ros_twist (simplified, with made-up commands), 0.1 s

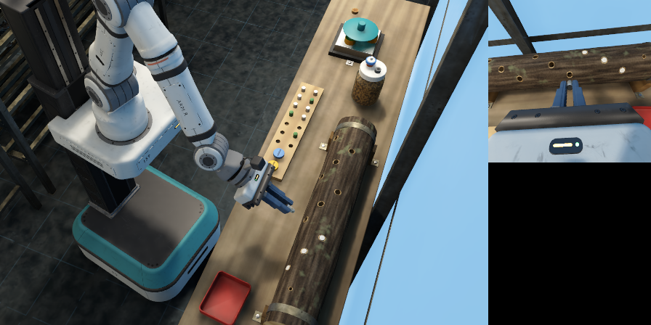R 619 -36 144, 82 16 -55, 19 -98 0, 11. Base. Camera 839 -567 1161, -30 47 -83, 84 54 0

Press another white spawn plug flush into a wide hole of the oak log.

twist: {linear: {x: 0.000, y: 0.000, z: 0.000}, angular: {x: 0.00, y: 0.00, z: 0.00}}
gripper: {position: 0.000}
cmd_vel: {linear: {x: 0.000, y: 0.000}, angular: {z: 0.00}}
